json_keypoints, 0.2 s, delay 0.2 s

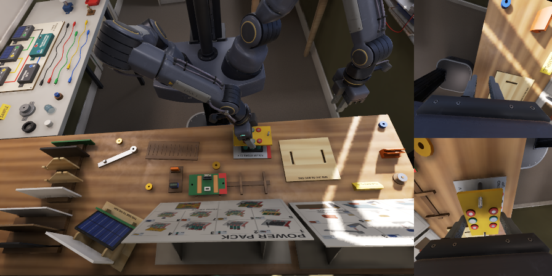R 371 156 923, 1 34 -94, -100 4 0, 75. L 303 450 981, 0 0 -100, 99 17 0, 27. Base. Camera 787 77 1659, -49 -10 -87, 0 99 -11
{"right": {"points": [369.6, 114.9, 1035.8, 418.2, 153.9, 922.7, 323.0, 157.4, 923.1]}, "left": {"points": [302.2, 450.7, 1101.5, 325.8, 454.3, 981.5, 279.6, 446.5, 981.4]}, "base": [0.0, 0.0, 0.000]}

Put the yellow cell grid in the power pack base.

{"right": {"points": [369.7, 115.1, 1035.1, 424.8, 154.0, 922.0, 316.6, 157.9, 922.5]}, "left": {"points": [302.3, 450.7, 1101.4, 325.8, 454.4, 981.5, 279.7, 446.6, 981.3]}}
